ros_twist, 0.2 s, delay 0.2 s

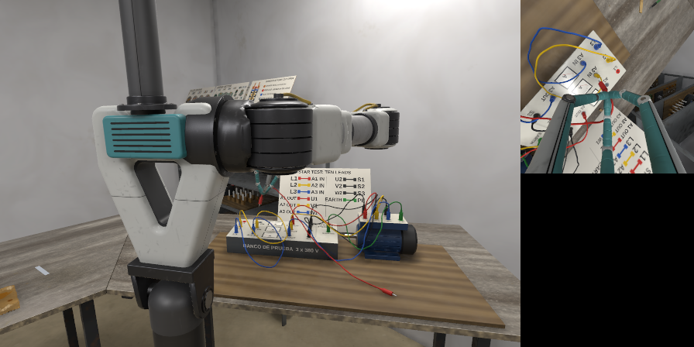R 672 -5 1137, 27 32 -91, 91 23 35, 0, tips 0 -2 200, 3 4 201, -5 3 201. Base. Camera -462 -307 1461, 94 26 -21, 26 -97 -3

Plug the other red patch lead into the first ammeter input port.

twist: {linear: {x: 0.072, y: 0.050, z: -0.103}, angular: {x: -0.18, y: -0.40, z: 0.44}}
gripper: {position: 0.061}
thumb: {thumb_x: 0.000, thumb_y: 0.000, thumb_z: 0.000}
index: {index_x: 0.000, index_y: 0.000, index_z: 0.000}
middle: {middle_x: 0.000, middle_y: 0.000, middle_z: 0.000}
cmd_vel: {linear: {x: 0.000, y: 0.000}, angular: {z: 0.00}}
